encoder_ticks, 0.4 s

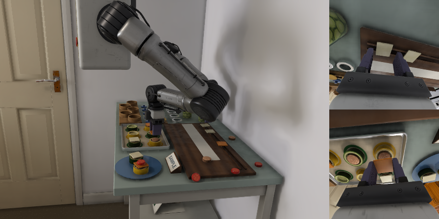R joints 52 20 -109 124 -138 87 -69, 215 -28 71, 0 0 -100, 2 -100 0, 40. L joints 70 24 -107 80 -105 63 -118, 528 116 63, 0 -1 -100, -1 -100 1, 51. Torso joints 599. Base. Camera -38 -1059 495, 26 92 -29, 96 -26 4
2637,2278,803,3464,480,3038,1261,40,2847,2320,835,2962,851,2767,704,51,599,0,0,2048

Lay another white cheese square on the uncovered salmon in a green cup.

2628,2280,794,3443,467,3019,1252,39,2833,2311,832,2940,847,2755,696,48,599,0,0,2048
